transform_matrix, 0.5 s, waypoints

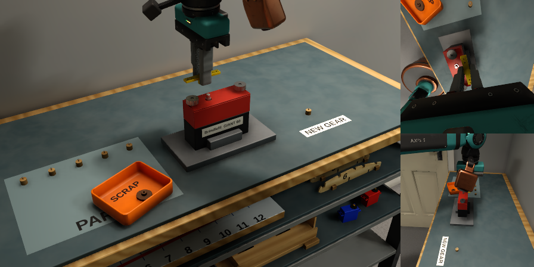R 662 427 150, 1 0 -100, 100 4 1, 15. Camera 6 755 520, 74 -36 -56, -45 -89 -2
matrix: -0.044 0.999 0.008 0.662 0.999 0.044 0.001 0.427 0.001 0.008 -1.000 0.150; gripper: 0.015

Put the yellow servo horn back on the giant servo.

matrix: -0.045 0.999 0.002 0.634 0.999 0.045 0.001 0.429 0.001 0.002 -1.000 0.145; gripper: 0.000
